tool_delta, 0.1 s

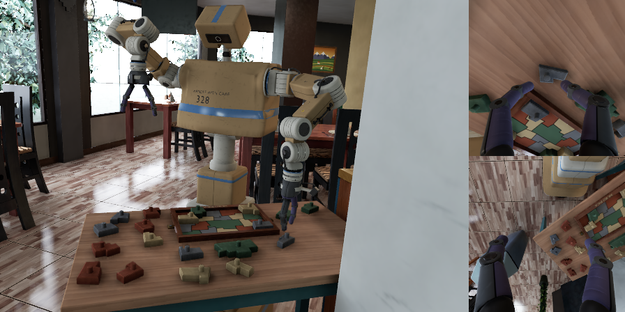R -353 171 1370, 0 100 0, 91 0 -41, 126, tips 0 -74 146, 0 74 147. L 195 471 1077, 0 100 0, -48 0 -88, 45, tips 0 31 146, 0 -30 146. Base. Camera 1261, 1 23 97, 100 -5 0

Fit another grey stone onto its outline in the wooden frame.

R500500500500500500500 L500500501500500500499t500499500i500501500 B500500500
